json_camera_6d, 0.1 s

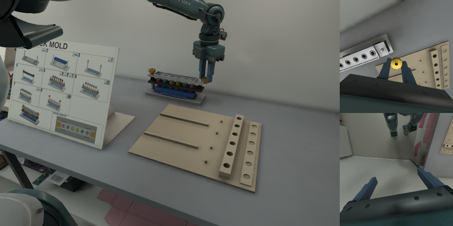R 61 6 -135, 0 84 54, 8 -54 84, 110. L 130 -130 753, 1 84 54, 54 45 -71, 28. Base. Camera 425, 0 -84 -54
{"right": {"position": [0.061, 0.006, -0.135], "rotation": [-0.997, -0.040, 0.071, 0.082, -0.539, 0.838], "gripper": 0.110}, "left": {"position": [0.130, -0.130, 0.753], "rotation": [0.842, -0.294, 0.452, 0.539, 0.450, -0.712], "gripper": 0.028}, "base": [0.000, 0.000, 0.000]}

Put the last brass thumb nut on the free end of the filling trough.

{"right": {"position": [0.061, 0.006, -0.135], "rotation": [-0.997, -0.041, 0.071, 0.082, -0.539, 0.838], "gripper": 0.110}, "left": {"position": [0.124, -0.149, 0.775], "rotation": [0.897, -0.242, 0.370, 0.443, 0.488, -0.752], "gripper": 0.017}, "base": [0.000, 0.000, 0.000]}
